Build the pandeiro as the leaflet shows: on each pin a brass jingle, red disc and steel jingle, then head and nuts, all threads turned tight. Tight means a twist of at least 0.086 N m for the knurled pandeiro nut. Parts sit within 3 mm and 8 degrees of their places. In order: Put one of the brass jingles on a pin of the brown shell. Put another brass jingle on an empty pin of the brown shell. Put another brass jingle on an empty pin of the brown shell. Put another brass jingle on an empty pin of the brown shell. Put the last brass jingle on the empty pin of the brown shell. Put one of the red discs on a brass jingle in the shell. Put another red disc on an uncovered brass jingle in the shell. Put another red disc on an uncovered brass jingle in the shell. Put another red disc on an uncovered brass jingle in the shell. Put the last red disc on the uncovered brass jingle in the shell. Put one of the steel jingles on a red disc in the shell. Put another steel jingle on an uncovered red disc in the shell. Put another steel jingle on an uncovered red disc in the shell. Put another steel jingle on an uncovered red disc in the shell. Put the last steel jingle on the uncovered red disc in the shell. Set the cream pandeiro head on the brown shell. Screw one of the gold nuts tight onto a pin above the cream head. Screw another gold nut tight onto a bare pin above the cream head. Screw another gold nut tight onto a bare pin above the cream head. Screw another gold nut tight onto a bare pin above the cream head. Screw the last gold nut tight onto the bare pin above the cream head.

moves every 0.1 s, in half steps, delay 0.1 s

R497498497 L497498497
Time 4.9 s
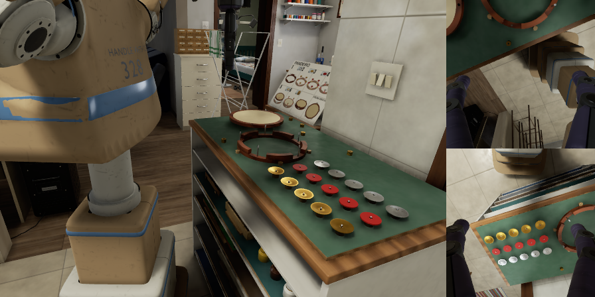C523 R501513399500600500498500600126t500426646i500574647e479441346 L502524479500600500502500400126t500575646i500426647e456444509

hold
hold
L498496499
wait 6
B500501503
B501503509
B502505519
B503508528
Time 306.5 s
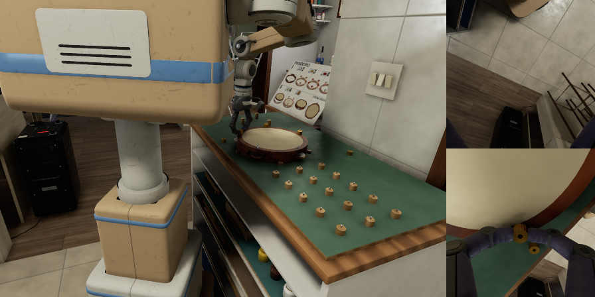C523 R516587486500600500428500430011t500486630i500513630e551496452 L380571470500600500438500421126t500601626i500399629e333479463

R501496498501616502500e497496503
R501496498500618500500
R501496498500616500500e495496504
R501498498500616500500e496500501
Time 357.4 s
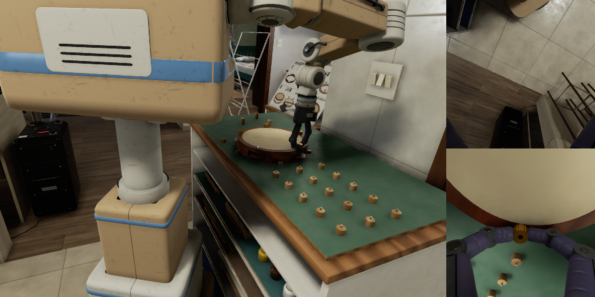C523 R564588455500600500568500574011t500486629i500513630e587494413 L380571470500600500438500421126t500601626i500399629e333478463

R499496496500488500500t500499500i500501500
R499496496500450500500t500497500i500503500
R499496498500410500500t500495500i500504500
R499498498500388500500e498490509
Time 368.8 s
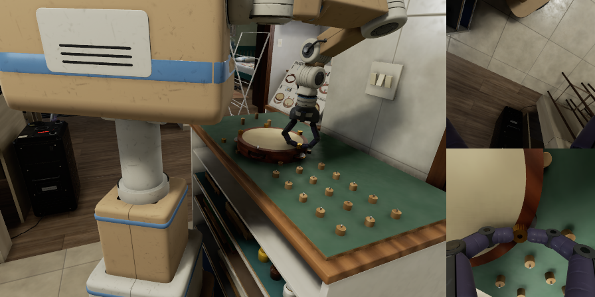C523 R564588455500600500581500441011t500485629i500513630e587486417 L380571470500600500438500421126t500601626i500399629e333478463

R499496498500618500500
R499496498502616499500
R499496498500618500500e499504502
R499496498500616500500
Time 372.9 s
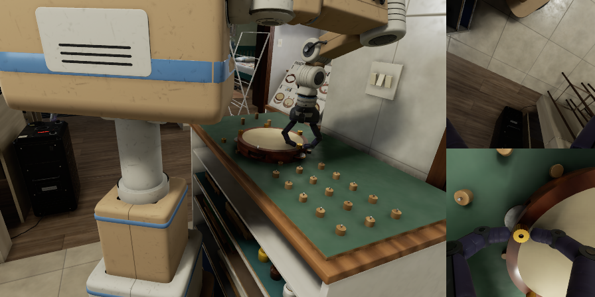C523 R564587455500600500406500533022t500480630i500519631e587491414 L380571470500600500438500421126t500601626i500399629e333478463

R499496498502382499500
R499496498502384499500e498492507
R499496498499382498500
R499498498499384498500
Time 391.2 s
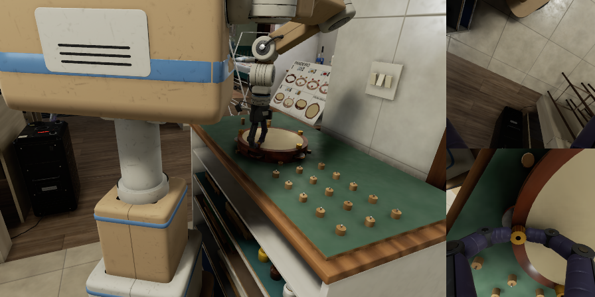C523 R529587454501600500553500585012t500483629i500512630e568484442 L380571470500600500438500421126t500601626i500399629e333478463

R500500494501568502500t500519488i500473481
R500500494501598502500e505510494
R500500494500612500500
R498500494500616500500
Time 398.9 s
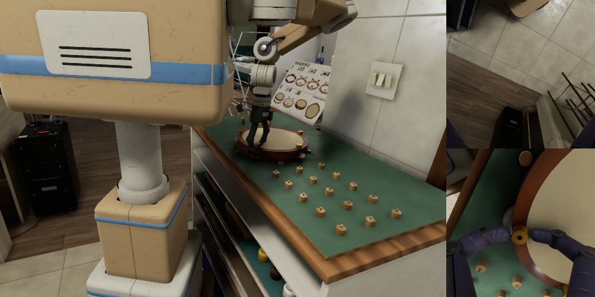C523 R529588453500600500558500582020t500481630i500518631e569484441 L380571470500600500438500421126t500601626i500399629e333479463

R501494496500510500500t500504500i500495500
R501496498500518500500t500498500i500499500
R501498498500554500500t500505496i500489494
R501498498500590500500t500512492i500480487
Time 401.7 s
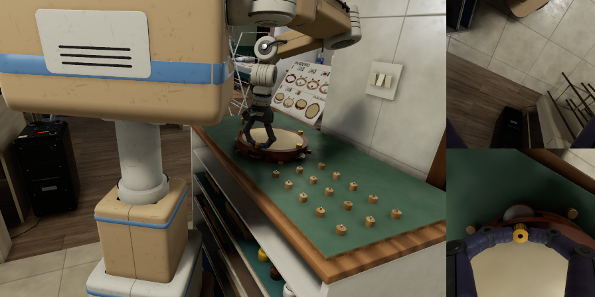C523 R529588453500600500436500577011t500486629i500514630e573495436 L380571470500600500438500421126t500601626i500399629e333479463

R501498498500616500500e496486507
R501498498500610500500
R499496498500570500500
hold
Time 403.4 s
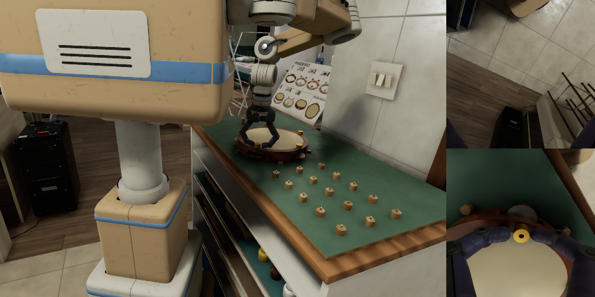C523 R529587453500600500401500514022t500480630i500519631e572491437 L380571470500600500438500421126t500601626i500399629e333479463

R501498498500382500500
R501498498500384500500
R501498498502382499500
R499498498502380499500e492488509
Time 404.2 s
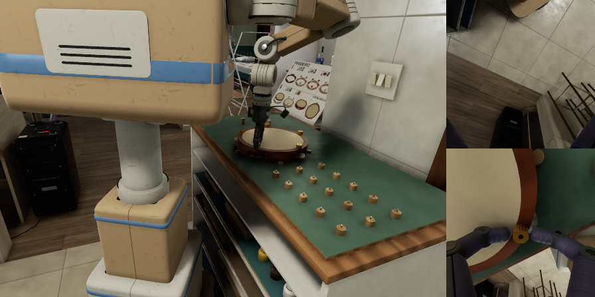C523 R529587453500600500483500401022t500480630i500519631e571488439 L380571470500600500438500421126t500601626i500399629e333479463

R501498498502382499500e492484509
R501498498500384500500
R501496498500382500500
R499496498500384500500e500502500 Le501500502
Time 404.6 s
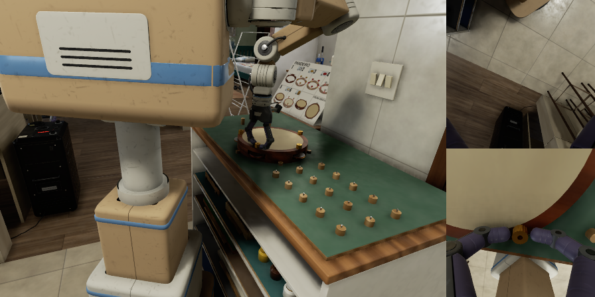C523 R529587453500600500569500428022t500480630i500519631e570485440 L380571470500600500438500421126t500601626i500399629e333479463

R499498496500384500500
R499498498500384500500
R501498498500380500500
R499498498500380500500
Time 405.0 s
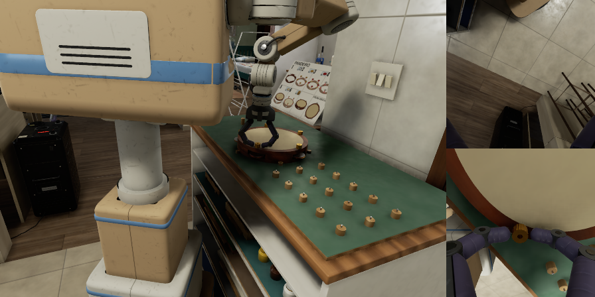C523 R529587453500600500600500492022t500480630i500519631e570485440 L380571470500600500438500421126t500601626i500399629e333479463

R499498498500384500500
R501498498500384500500
R501498498501392502500
R499498496501428502500
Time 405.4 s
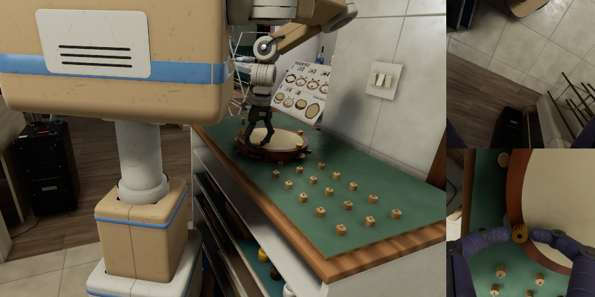C523 R529588453500600500568500573022t500480630i500519631e569483441 L380571470500600500438500421126t500601626i500399629e333479463

R501498496500470500500
hold
hold
R500496500500504500500t500505501i500495500
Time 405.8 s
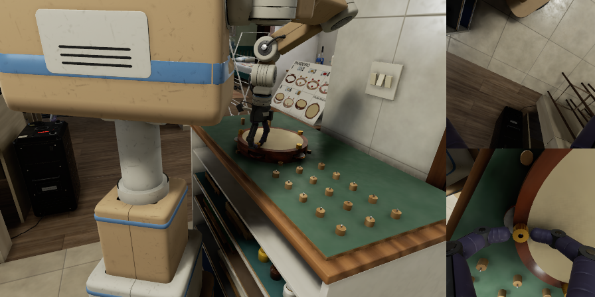C523 R529588453500600500557500582022t500480630i500519631e569483441 L380571470500600500438500421126t500601626i500399629e333479463

R500498500500506500500
R501498498502508499500t500505500i500495500
R501498498502518499500t500498500i500495500
R501498498500554500500t500502498i500494497
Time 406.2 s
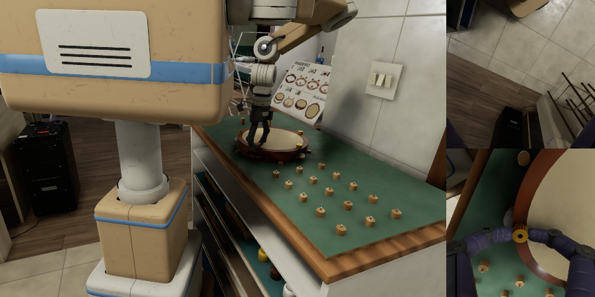C523 R529587453500600500561500579014t500484631i500515631e569483441 L380571470500600500438500421126t500601626i500399629e333479463

R501498498500590500500t500510493i500484489e498504501
R499498496500610500500t500517489i500476482
R499496498500616500500t500517489i500475481
R499496498500618500500t500518489i500474481
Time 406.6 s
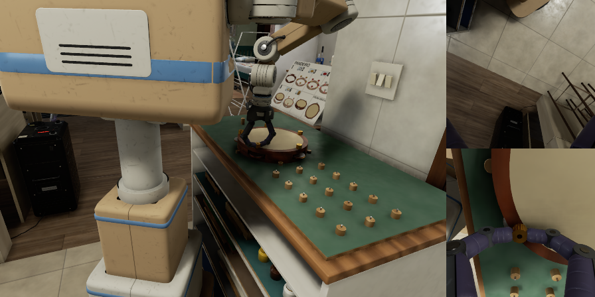C523 R529588453500600500596500528011t500485629i500513630e569484441 L380571470500600500438500421126t500601626i500399629e333479463

R499496498502616499500
R501496498502616499500e503506497
R502498499500618500500i500473480
R502498499501618502500
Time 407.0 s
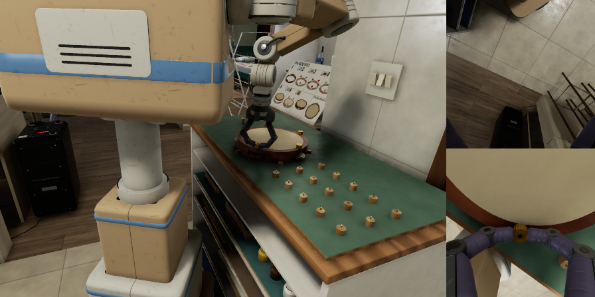C523 R529588453500600500580500440011t500486630i500513630e570487440 L380571470500600500438500421126t500601626i500399629e333479463

R502498499500616500500
R501498498500618500500
R501498498500618500500e498504501
R502496499502618499500
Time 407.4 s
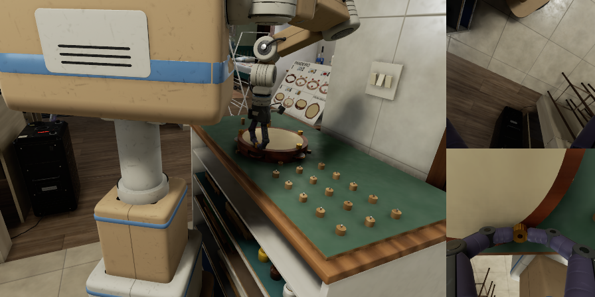C523 R529588453500600500522500402011t500486630i500513630e571489439 L380571470500600500438500421126t500601626i500399629e333479463

R502496499500618500500
R501498498500616500500
R503498497500614500500
R503498497500618500500
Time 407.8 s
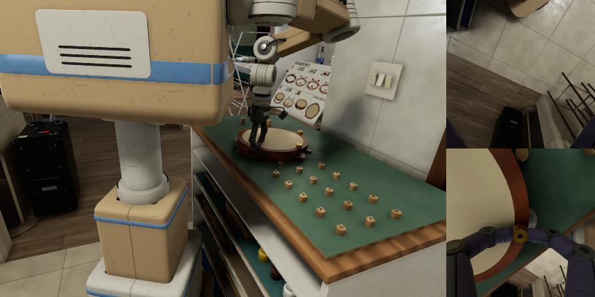C523 R529588453500600500435500424011t500486630i500513631e572491438 L380571470500600500438500421126t500601626i500399629e333479463

R503498497502616499500e499506498
R503496497500618500500
R501496498500616500500
R502498499500616500500
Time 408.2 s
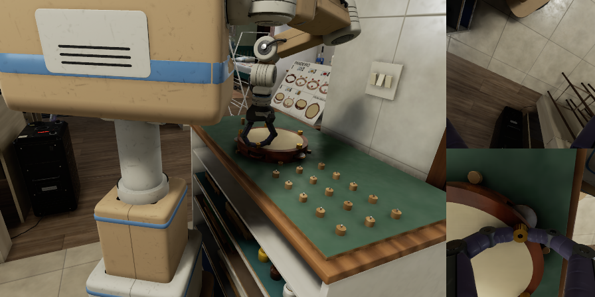C523 R529588453500600500401500486011t500486630i500513631e572492437 L380571470500600500438500421126t500601626i500399629e333479463

R502498499500614500500
R501496498502616499500e498502501
R501496498502618499500
R501496498500616500500
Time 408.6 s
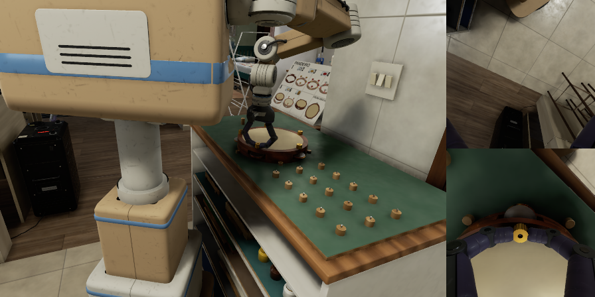C523 R529588453500600501422500562011t500486630i500513631e573494436 L380571470500600500438500421126t500601626i500399629e333479463

R501498498500616500500
R501498498500616500500
R501496498500610500500
R499496498500572500500e502502499
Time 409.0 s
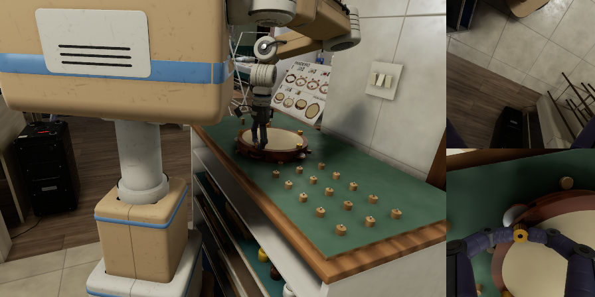C523 R529588453500600500491500600011t500486630i500513631e573496435 L380571470500600500438500421126t500601626i500399629e333479463

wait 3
R499496498500500500500
Rt500513492i500478485
R499496498500498500500t500505498i500491496
R499496498500488500500t500499500i500501500
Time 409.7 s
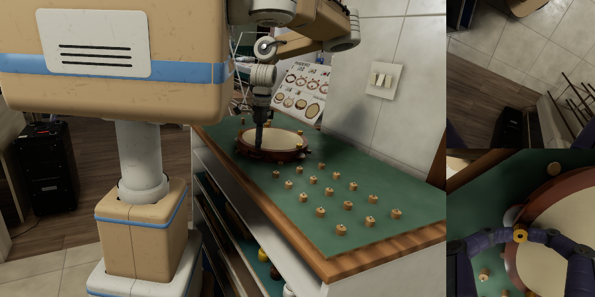C523 R529588453500600500513500599011t500486630i500513631e573496435 L380571470500600500438500421126t500601626i500399629e333479463

R501496498500450500500t500497500i500503500
R501498498500410500500t500495500i500505500e499488504
R499498498500390500500t500495499i500505499
R499498498500382500500t500498499
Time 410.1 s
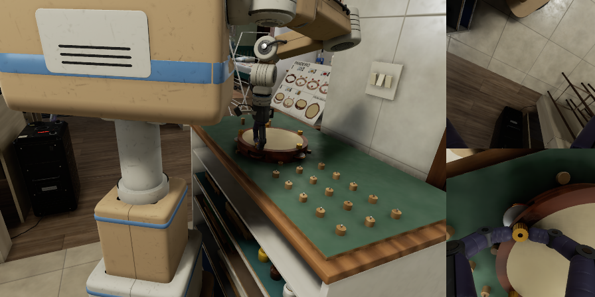C523 R529587453500600500481500598017t500482630i500516631e573495435 L380571470500600500438500421126t500601626i500399629e333479463

R499498498498382501500i500502500
R501498498500382500500t500501500
R501498498500384500500e497490505
R501498496500382500500
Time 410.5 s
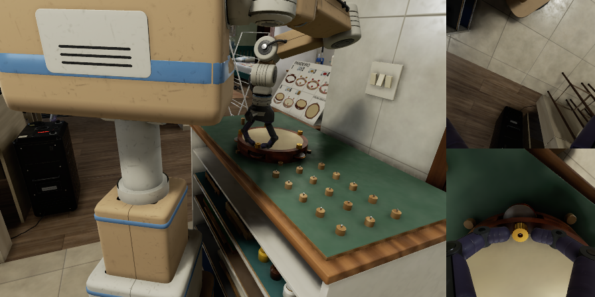C523 R529588453500600500410500544023t500480630i500520631e573494436 L380571470500600500438500421126t500601626i500399629e333479463

R499496498500382500500i500499500
R499496498500382500500
R499498498500384500500e492490509
R499498498500384500500
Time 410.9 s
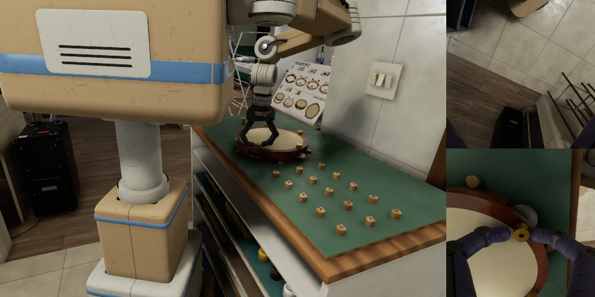C523 R529587453500600500404500473022t500480630i500519631e573492437 L380571470500600500438500421126t500601626i500399629e333479463

R499498498502384499500
R501498498502382499500
R501498498500384500500e492486509
R499498498500382500500
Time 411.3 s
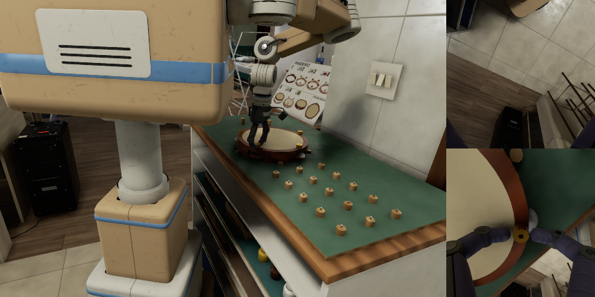C523 R529588453500600500463500407022t500480630i500519631e572490438 L380571470500600500438500421126t500601626i500399629e333479463

R499498498500382500500
R499496498500384500500
R501496498500382500500
R501498498500382500500
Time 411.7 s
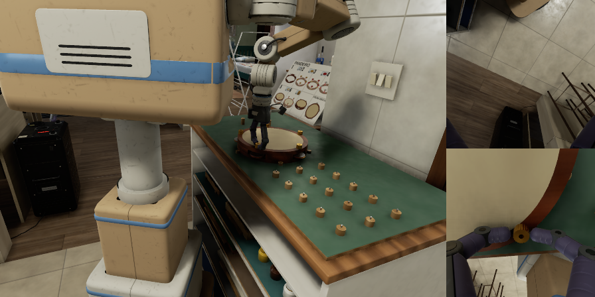C523 R529587454500600500534500406022t500480630i500519631e571488439 L380571470500600500438500421126t500601626i500399629e333479463

R499498498500384500500e496486507
R499498498502384499500
R501498498502384499500
R501498498500384500500
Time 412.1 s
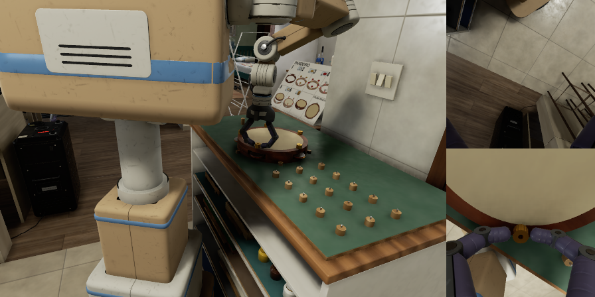C523 R529587454500600500592500462022t500480630i500519631e570486440 L380571470500600500438500421126t500601626i500399629e333479463

R499496498500384500500e492488507
R499496498500384500500
R499498496500382500500
R501498498500388500500
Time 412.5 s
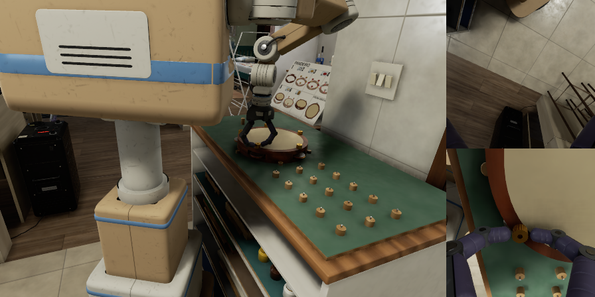C523 R529587454500600500586500551022t500480630i500519631e569484441 L380571470500600500438500421126t500601626i500399629e333479463

R501498498500430500500
R501498498500470500500
hold
hold
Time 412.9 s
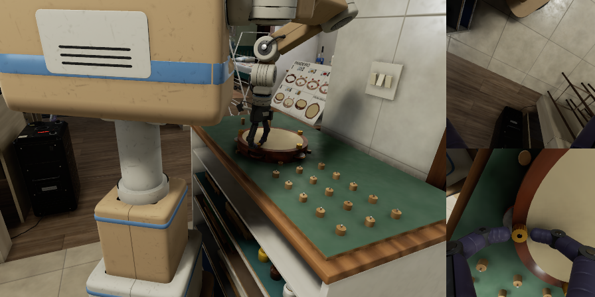C523 R529587453500600500557500582022t500480630i500519631e569483441 L380571470500600500438500421126t500601626i500399629e333479463

R499498496498502501500t500505500i500495500
R499498496498506501500
R499498496500510500500i500495500
R501498498500520500500t500499500i500499499
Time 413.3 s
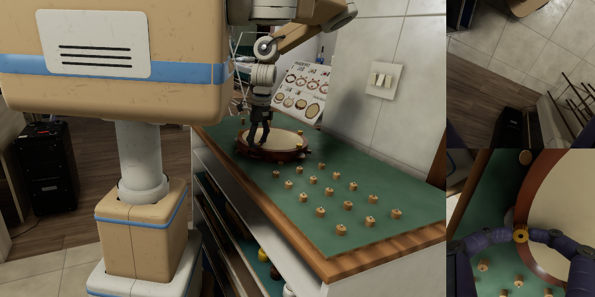C523 R529588453500600499560500580015t500484630i500516631e569483441 L380571470500600500438500421126t500601626i500399629e333479463

R501498498500554500500t500505496i500489493e502502499
R501498498500590500500t500512492i500479486
R499498498500612500500t500517489i500474481
R499496498500616500500i500476483e505506496
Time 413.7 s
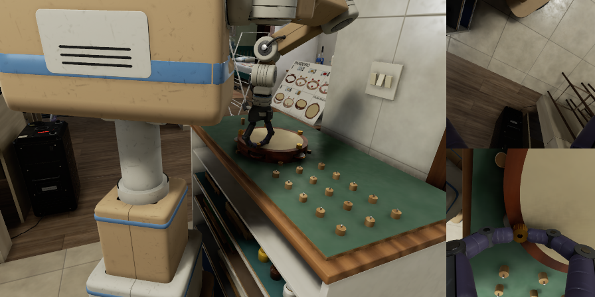C523 R529588453500600499588500547011t500485629i500513629e569484441 L380571470500600500438500421126t500601626i500399629e333479463

R499496498502616499500t500517489i500474482
R499496498502614499500
R499498498500616500500
R499498498500616500500
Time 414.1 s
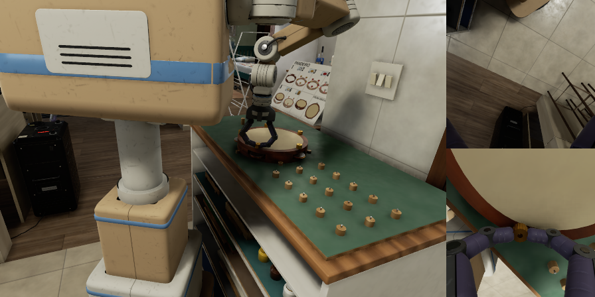C523 R529588453500600500595500468011t500485629i500513630e571486440 L380571470500600500438500421126t500601626i500399629e333479463

R499498498500618500500e500504500
R501498498500618500500
R501498498500616500500
R501498498500614500500
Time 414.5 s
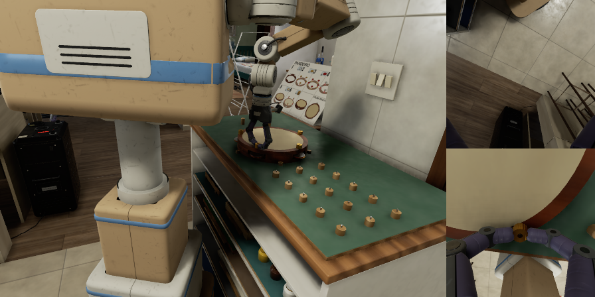C523 R529588453500600500540500409011t500485629i500513630e571488439 L380571470500600500438500421126t500601626i500399629e333479463

R501498498500616500500
R501498498500616500500
R501498498500618500500e499508498
R501498498500616500500
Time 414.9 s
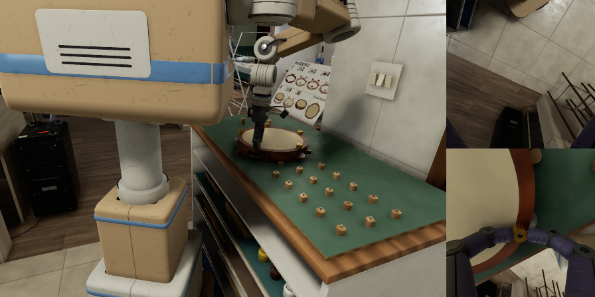C523 R529588453500600500452500412011t500485629i500513630e572491438 L380571470500600500438500421126t500601626i500399629e333479463

R501498498500618500500
R501498498500616500500
R501498498500616500500e500504500
R501498498500616500500
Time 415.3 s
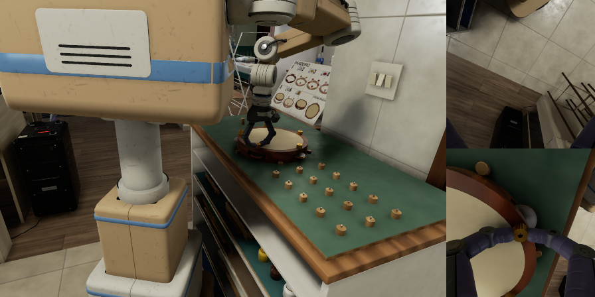C523 R529588453500600500406500465011t500486629i500513630e573492437 L380571470500600500438500421126t500601626i500399629e333479463

R501498498500618500500
R501498498500616500500
R501498498500616500500
R501496496500616500500e496502501
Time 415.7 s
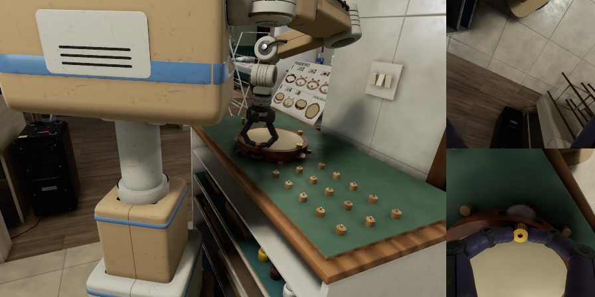C523 R529588453500600500411500545011t500486629i500513630e573494436 L380571470500600500438500421126t500601626i500399629e333479463

R501496496500616500500
R499498498500616500500
R499498498500616500500
R499496498500608500500
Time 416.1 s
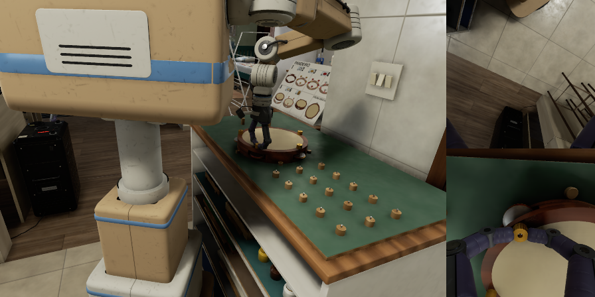C523 R529588453500600500472500596011t500485629i500513630e573495435 L380571470500600500438500421126t500601626i500399629e333479463

R499496498500570500500
R499496498500530500500
hold
hold
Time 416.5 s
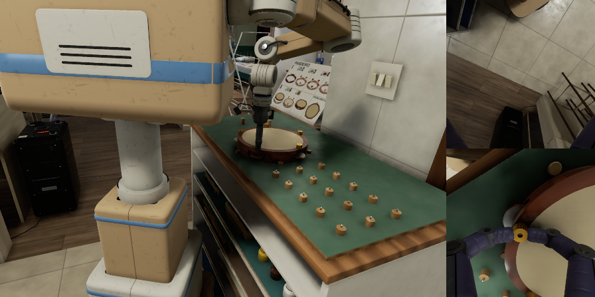C523 R529588453500600500514500599011t500485629i500513630e573497435 L380571470500600500438500421126t500601626i500399629e333479463

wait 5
R499496498500498500500t500509495i500485492
R499496498500488500500t500500499i500499500
R499496498500450500500t500498500i500502500
R499496498500410500500t500496500i500504500e496488507
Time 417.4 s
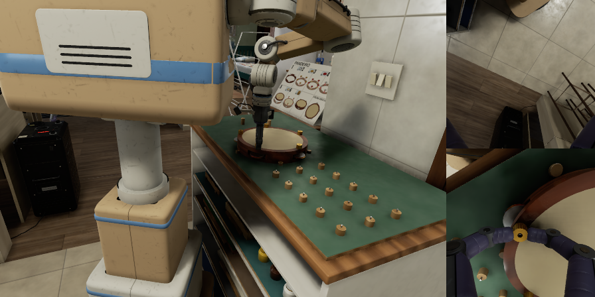C523 R529587453500600500500500600014t500484630i500514631e573496435 L380571470500600500438500421126t500601626i500399629e333479463

R499496498500388500500t500496500i500504500
R501496498500384500500i500503500
R501498496500382500500t500499500i500502500
R499498498500384500500e496488507
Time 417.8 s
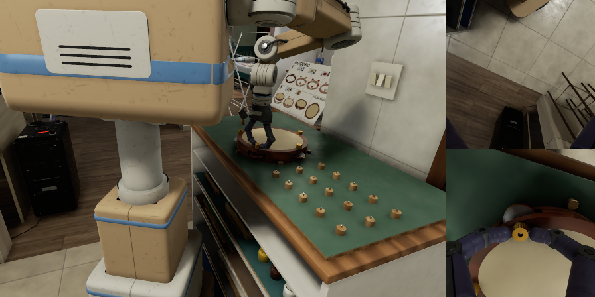C523 R529587453500600500435500576021t500480629i500518631e573495436 L380571470500600500438500421126t500601626i500399629e333479463

R499498498500382500500
R501498498500382500500
R501498498500384500500
R499498498500382500500
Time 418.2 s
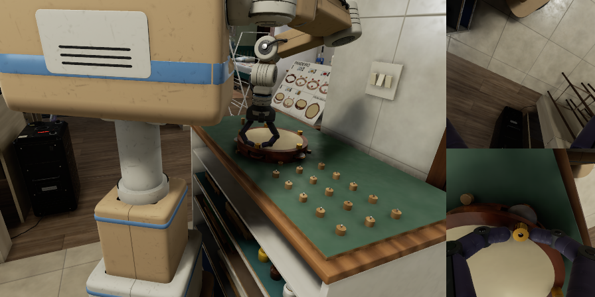C523 R529587453500600500400500505022t500480630i500518631e573493436 L380571470500600500438500421126t500601626i500399629e333479463

R499498498500382500500e496488507
R499498498500382500500
R499496498500382500500
R501498496500382500500
